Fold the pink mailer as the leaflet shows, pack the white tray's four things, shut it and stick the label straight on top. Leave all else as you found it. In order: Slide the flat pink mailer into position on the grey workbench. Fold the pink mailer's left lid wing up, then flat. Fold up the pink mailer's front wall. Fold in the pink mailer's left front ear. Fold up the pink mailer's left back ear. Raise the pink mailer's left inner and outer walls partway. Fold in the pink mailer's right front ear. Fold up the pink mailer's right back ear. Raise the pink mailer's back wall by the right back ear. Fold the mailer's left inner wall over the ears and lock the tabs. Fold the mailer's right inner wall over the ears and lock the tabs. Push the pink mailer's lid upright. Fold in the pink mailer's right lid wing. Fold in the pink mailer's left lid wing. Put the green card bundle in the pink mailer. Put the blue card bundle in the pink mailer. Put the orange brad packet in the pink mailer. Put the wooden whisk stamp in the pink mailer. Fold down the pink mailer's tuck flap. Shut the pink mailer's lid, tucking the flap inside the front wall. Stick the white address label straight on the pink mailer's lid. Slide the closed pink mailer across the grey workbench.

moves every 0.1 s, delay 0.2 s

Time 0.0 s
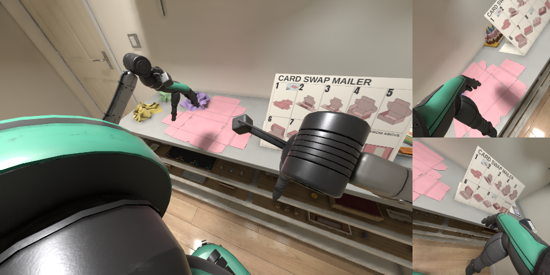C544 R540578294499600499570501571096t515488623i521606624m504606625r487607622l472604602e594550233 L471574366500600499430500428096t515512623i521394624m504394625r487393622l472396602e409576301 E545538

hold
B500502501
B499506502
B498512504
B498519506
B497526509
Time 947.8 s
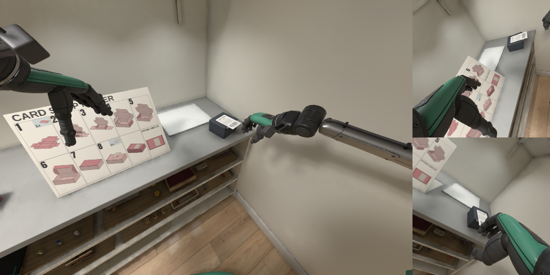C541 R542588359482595527457468584036t515521624i521572626m504572625r488573622l473575609e620549263 L433549317500600499490499400096t515512623i521394624m504394625r487393622l472396602e376544244 E494533

R507500537515490508500
R506499533513492507500
R506498529512494506500
R505499525510494505500
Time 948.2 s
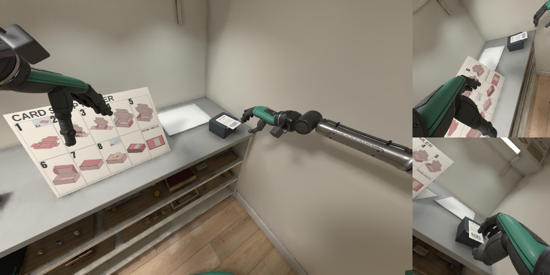C541 R544588374467585541451448570036t515521624i521572626m504572625r488573622l473575609e617552267 L433549317500600499490499400096t515512623i521394624m504394625r487393622l472396602e376544244 E494533

R505500521508495504500
R503500514506496503500
R502500507504498502500
hold
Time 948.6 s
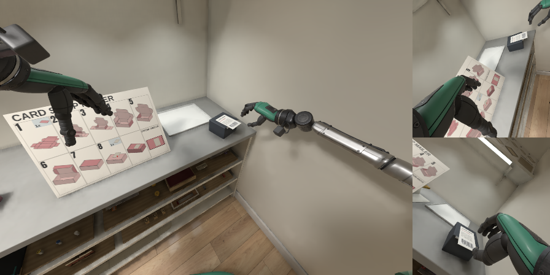C541 R546587383459578548450437560036t515521624i521572626m504572625r488573622l473575609e612561270 L433549317500600499490499400096t515512623i521394624m504394625r487393622l472396602e376544244 E494533

R500499500
hold
R499504500502500501500i500499500r500499500l500499500
R500516501506500505500t501507499i500495499m500499500
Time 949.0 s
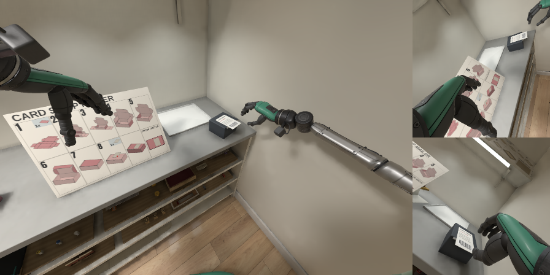C541 R546587383458577549450436558036t515521624i521572626m504572625r488573622l473575609e611562270 L433549317500600499490499400096t515512623i521394624m504394625r487393622l472396602e376544244 E494533

R501528502510500508500t500501500i500498500m499500500
R502535504513500510500i500501500m500499500
R501534505512500510500
R496527508508501507500
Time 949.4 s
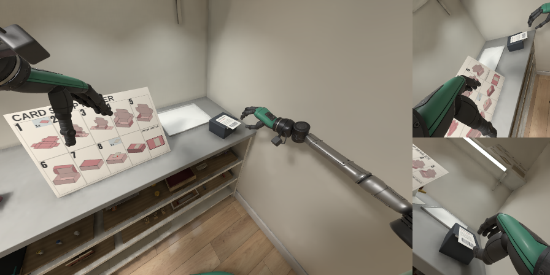C541 R546596385451566557457425549032t515523624i521570625m504572625r488572622l473574609e602579266 L433549317500600499490499400096t515512623i521394624m504394625r487393622l472396602e376544244 E494533

R491517510504501503500
R488509512502500501500
R488504512
R487501512
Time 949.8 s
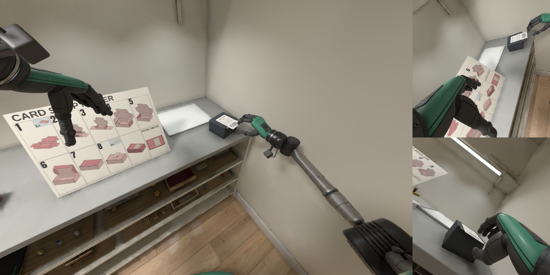C541 R543604389447557562462418543034t515523624i521571625m504571625r488572622l473574609e590589268 L433549317500600499490499400096t515512623i521394624m504394625r487393622l472396602e376544244 E494533

R489499510
hold
hold
hold
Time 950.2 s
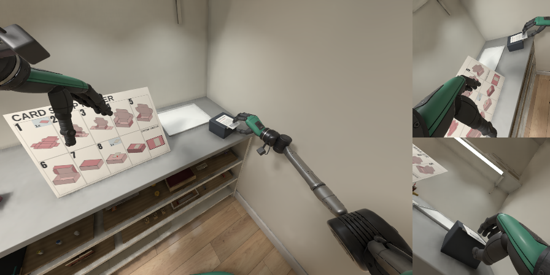C541 R539604392447557562462418543034t515523624i521571625m504571625r488572622l473574609e586588272 L433549317500600499490499400096t515512623i521394624m504394625r487393622l472396602e376544244 E494533

R500500500
hold
hold
Rt500504500i500496500m500497500r500495500l500495500
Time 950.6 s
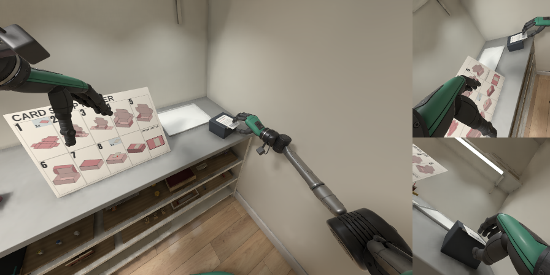C541 R538605392447557562462418543034t515523624i521571625m504571625r488572622l473574609e585588272 L433549317500600499490499400096t515512623i521394624m504394625r487393622l472396602e376544244 E494533

Ri500495500m500496500
Rt500504500i500495500m500496500r500495500l500495500
Rt500504500i500495500m500496500r500495500l500495500
Ri500495500m500496500r500495500l500495500
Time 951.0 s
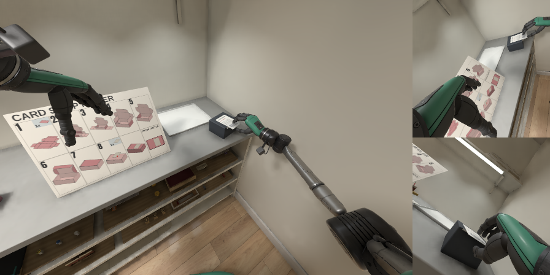C541 R538605392447557562462418543026t515526624i521567625m504568625r488567622l473569609e585588272 L433549317500600499490499400096t515512623i521394624m504394625r487393622l472396602e376544244 E494533

Rt500504500i500495500m500496500r500495500l500496500
Rt500504500i500495500m499496500r500495500l500496500
Rt500504500i500495500m499496500r500495500l500496500
Rt500504500i500494500m500496500r500495500l500496500
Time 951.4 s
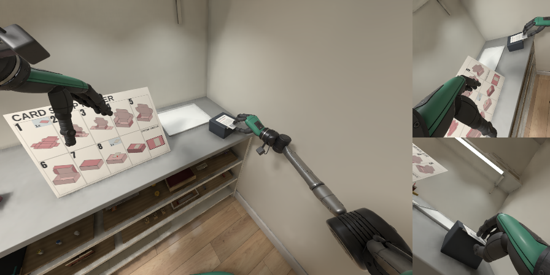C541 R538605392447557562462418543016t515531624i521561626m504563625r488561622l473564609e585588272 L433549317500600499490499400096t515512623i521394624m504394625r487393622l472396602e376544244 E494533

Rt500504500i500494500m500496500r500495500l500496500
Rt500504500i500494500m500496500r500495500l500496500
Rt500504500i500499499m500496500r500495500l500496500
Rt500504500i500500499m500496500l500496500
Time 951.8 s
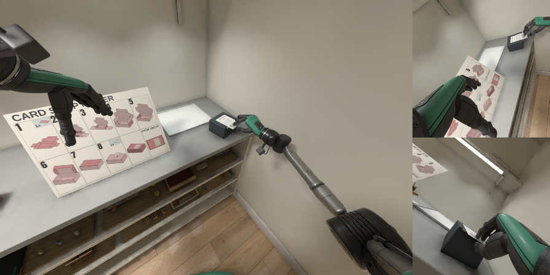C541 R538604392447557562462418543005t515536624i521555626m504558625r487554622l473558609e586588272 L433549317500600499490499400096t515512623i521394624m504394625r487393622l472396602e376544244 E494533

Rt499500500m500496500l500496500
Rm500495500
Rt500506498i500497499m500500499r500499499l500497500
Rt501509498i500496499m500499499r500498499
Rt501510498
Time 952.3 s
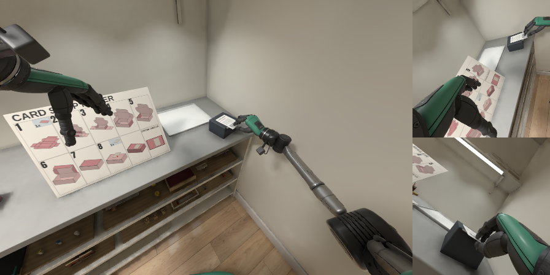C541 R539604392447557562462418543003t515536625i521555625m504554626r487551622l473553609e586588272 L433549317500600499490499400096t515512623i521394624m504394625r487393622l472396602e376544244 E494533

Rt501510497i499495498m501497498
R499498501t501511496i499494498m501496498l500499500
R499492501t501511496i499493498r501497499
R498486502t501512496m500496499
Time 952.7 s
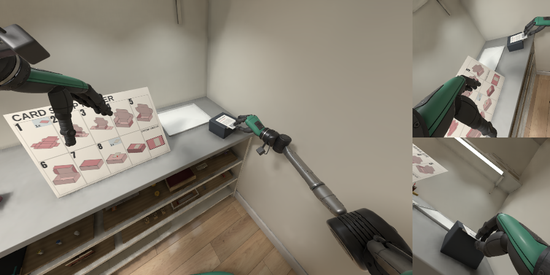C541 R539604392447557562462418543001t515538624i521554625m504555625r487551622l473552609e586588272 L433549317500600499490499400096t515512623i521394624m504394625r487393622l472396602e376544244 E494533

R498483502t501512496i500493497
R498481502t501513495r501496498e510491503
R498477501t501512496i500493497
R498473501t501511496r499500500
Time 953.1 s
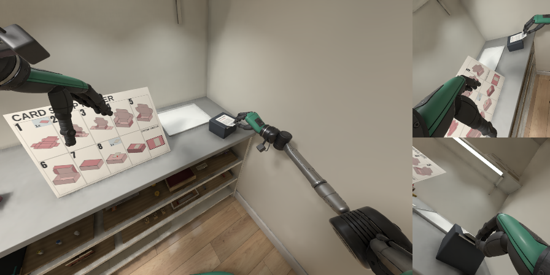C541 R538599393447557562462418543000t515541624i521552625m504553625r488550621l473551609e588586273 L433549317500600499490499400096t515512623i521394624m504394625r487393622l472396602e376544244 E494533

R498470501m500496498r499501501
R499468500
R501464499
R502463498
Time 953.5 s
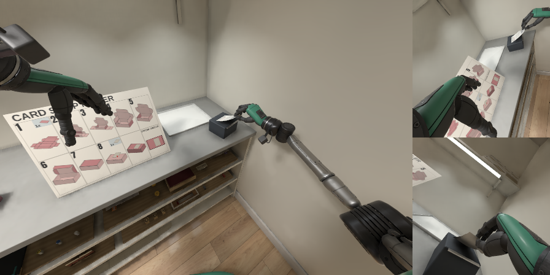C541 R537588394447557562462418543000t515542623i522552625m504553625r487549621l473551609e594581274 L433549317500600499490499400096t515512623i521394624m504394625r487393622l472396602e376544244 E494533

R502465498e518478503
R501474498
R501487499
hold
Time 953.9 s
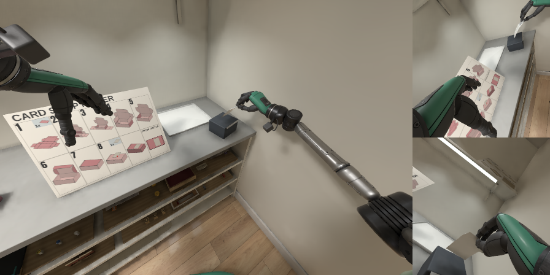C541 R538573393447557562462418543000t515542623i522553625m504553625r487549621l473551609e600573276 L433549317500600499490499400096t515512623i521394624m504394625r487393622l472396602e376544244 E494533

hold
R495496488500502501500
R491494475500505500500
R487492465500507500500
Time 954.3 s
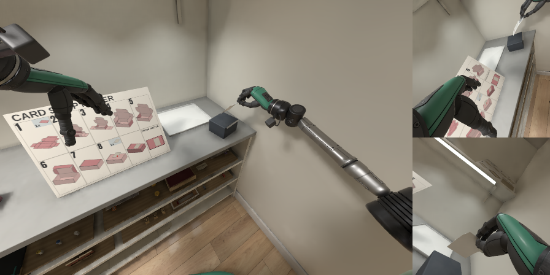C541 R538572393447557562463418544000t515542623i522553625m504553625r487549621l473551609e602572274 L433549317500600499490499400096t515512623i521394624m504394625r487393622l472396602e376544244 E494533

R484491461500508500500e535451486
R483492459500510501500e529447489
R485495459500514501500t501510497i499492497r500499500
R483497458500517500500
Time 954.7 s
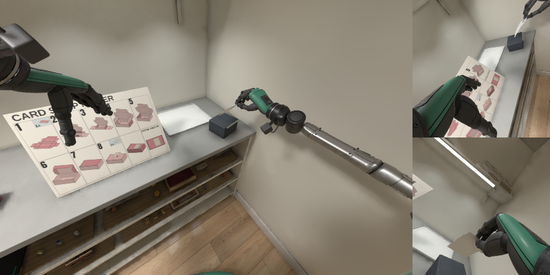C541 R532568379454557568468418547000t515542623i522552625m504553625r487549621l473551609e615555268 L433549317500600499490499400096t515512623i521394624m504394625r487393622l472396602e376544244 E494533

R480498458499519500500
R479497459499520500500
R478497461499520499500
R481497466499517499500
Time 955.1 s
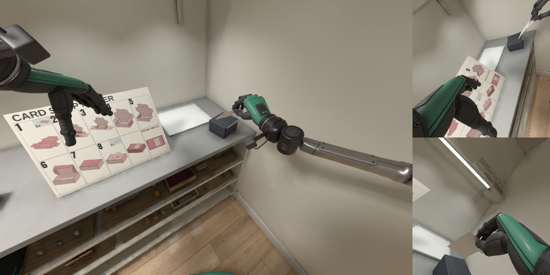C541 R526566362471557577481418554000t515542624i522552625m504553625r487548621l473551609e617551268 L433549317500600499490499400096t515512623i521394624m504394625r487393622l472396602e376544244 E494533

R484497473500514500500
R491498484500509500500
R496499494
hold
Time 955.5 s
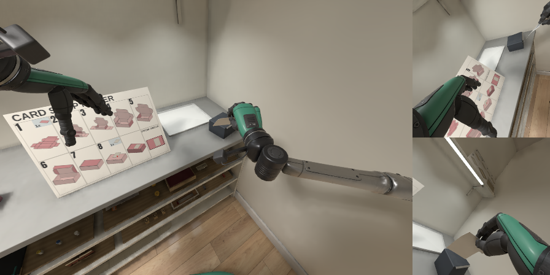C541 R520565348490557581493418557000t515542624i522552625m504553625r487548621l473551609e610557275 L433549317500600499490499400096t515512623i521394624m504394625r487393622l472396602e376544244 E494533

hold
hold
hold
hold
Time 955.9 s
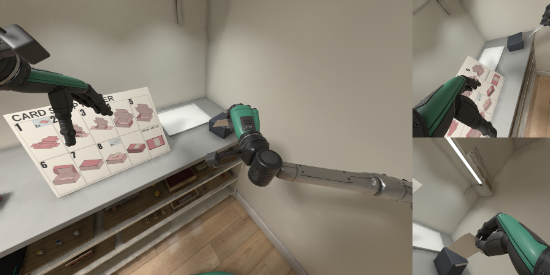C541 R520565348491558581494418557000t515541624i522552625m504553625r487548621l473551609e610558275 L433549317500600499490499400096t515512623i521394624m504394625r487393622l472396602e376544244 E494533

B499503501
Rt502511496i498492497m500497499r500499500 B499507502
B498511502
B497515503
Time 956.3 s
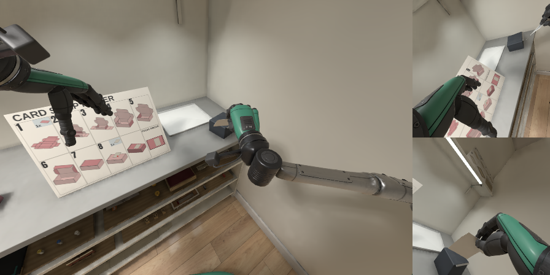C541 R520565348491558581494418557000t515541624i521552625m504553625r487548621l473551609e609558275 L433549317500600499490499400096t515512623i521394624m504394625r487393622l472396602e376544244 E494533

B495520504
B495524506
B494528506
B494532507
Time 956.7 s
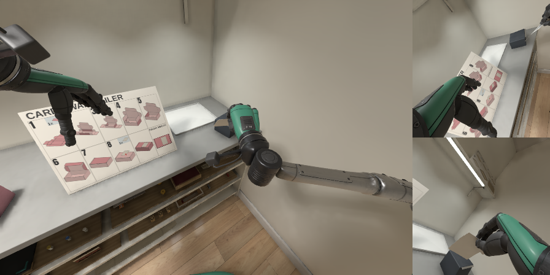C541 R520565348491558581494418557000t515541624i520552625m504553625r487547621l473551609e609558275 L433549317500600499490499400096t515512623i521394624m504394625r487393622l472396602e376544244 E494533

B492535508
B492538509
B491542509
B491545510
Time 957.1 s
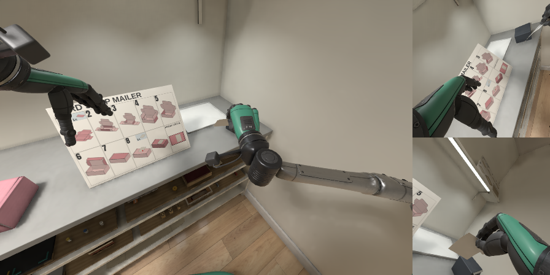C541 R520565348491558581494418557000t515541624i520552625m504553625r487547621l473551609e609558275 L433549317500600499490499400096t515512623i521394624m504394625r487393622l472396602e376544243 E494533

B489548511
B489550512
B488552512
B488554512
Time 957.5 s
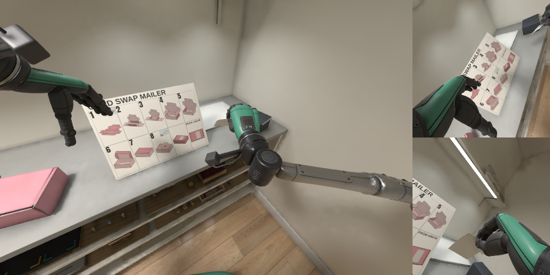C541 R520565348491558581494418557000t515541624i520552625m504553625r487547621l473551609e609558275 L433549317500600499490499400096t515512623i521394624m504394625r487393622l472396602e376544244 E494533

B488556513
B488558513
B487559513
B487560513
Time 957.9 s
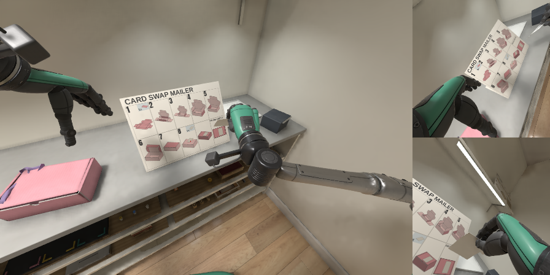C541 R520565348491558581494418557000t515541624i520552625m504553625r487547621l473551609e609558275 L433549317500600499490499400096t515512623i521394624m504394625r487393622l472396602e376544244 E494533

B487559514
B487560514
B487560514
B487560513
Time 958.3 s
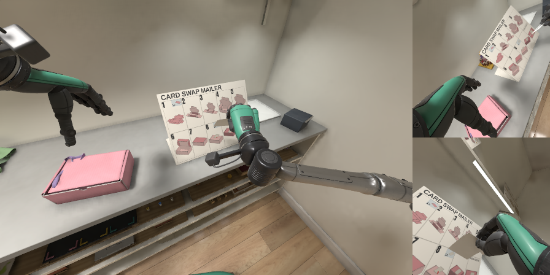C541 R520565348491558581494418557000t515541624i520552625m504553625r487547621l473551609e610558275 L433549317500600499490499400096t515512623i521394624m504394625r487393622l472396602e376544244 E494533

B487558513
B487557513
B488556513
B488555512
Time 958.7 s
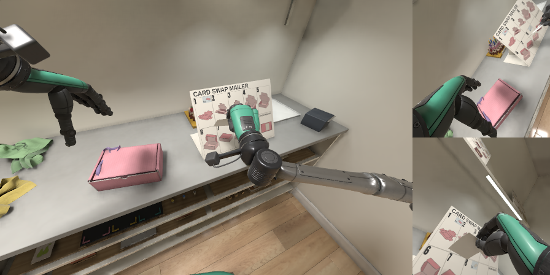C541 R520565348491558581494418557000t515541624i520552625m504553625r487547621l473551609e610558275 L433549317500600499490499400096t515512623i521394624m504394625r487393622l472396602e377544244 E494533

Rt501510496i500491496m501498499 B489552512
B489550512
B490548511
B490545510
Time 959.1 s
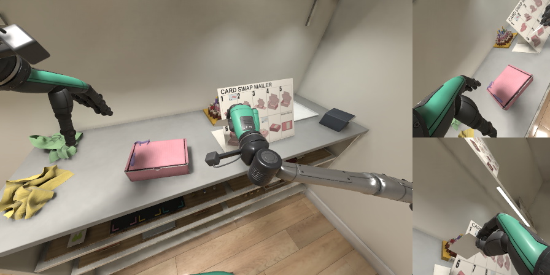C541 R520565348491558581494418557000t515541624i521551625m504553625r487547621l473551609e610558275 L433549317500600499490499400096t515512623i521394624m504394625r487393622l472396602e377544244 E494533

B491542509
B491539509
B492535508
B493531507
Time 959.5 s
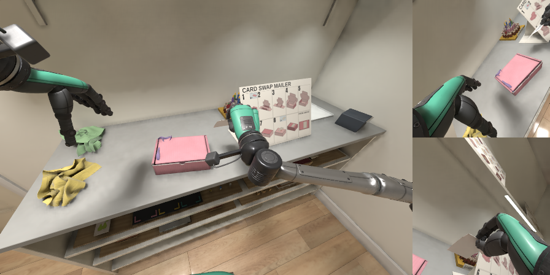C541 R520565348491558581494418557000t515541624i521551625m504553625r487547621l473551609e610558275 L433549317500600499490499400096t515512623i521394624m504394625r487393622l472396602e377544244 E494533

B495528506
B495524506
B496520505
B497516504
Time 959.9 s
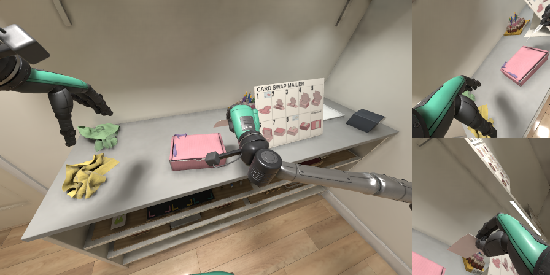C541 R520565348491558581494418557000t515541624i521551625m504553625r487547621l473551609e610558275 L433549317500600499490499400096t515512623i521394624m504394625r487393622l472396602e377544244 E494533

B498512502
B498507501
R501500500
hold
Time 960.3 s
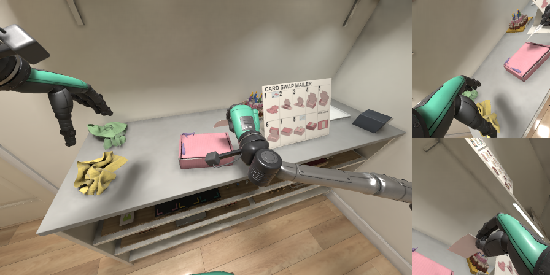C541 R520565348492558581494418557000t515541624i521551625m504553625r487547621l473551609e610558275 L433549317500600499490499400096t515512623i521394624m504394625r487393622l472396602e377544244 E494533

hold
hold
hold
R492505504500501500500 L507507507500506500500t500498501i500502501m500503500r500503500l500502501
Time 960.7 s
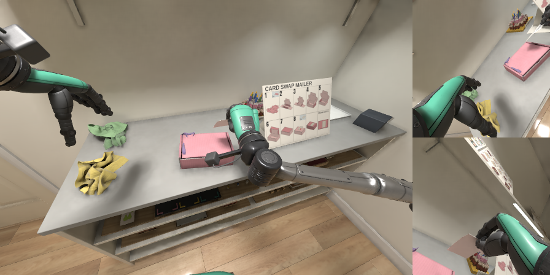C541 R520565348491558581494418557000t515541624i521551625m504553625r487547621l473551609e609558275 L433549317500600499490499400096t515512623i521394624m504394625r487393622l472396602e376544244 E494533

R484511509500502500500 L515515516500512500500t500496501i500505501m500505500r500505500l500503502
R475518514500503500500 L521522523500517499500t500496501m500505500
R471521518500504500500 L522523525501519499500t500494500i500506500m500505500r500504500
R468522518500504500500t502511496i500493497 L523524525501520499500t500494500i500505500m500505500r500504500l501503502
